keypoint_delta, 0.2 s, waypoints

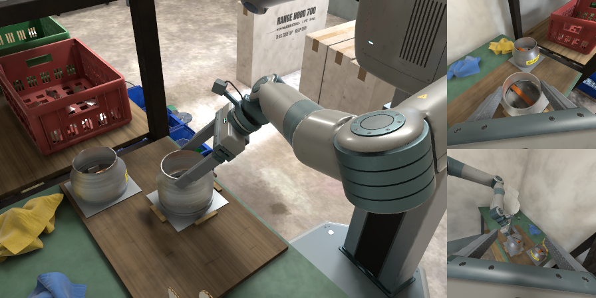R -40 271 945, -11 41 -91, -99 -17 4, 128. L -92 583 664, -72 70 2, 3 0 100, 102. Camera 707, 0 63 78, 100 1 0

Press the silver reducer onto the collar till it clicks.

R500500500 L500508500499500490499500511
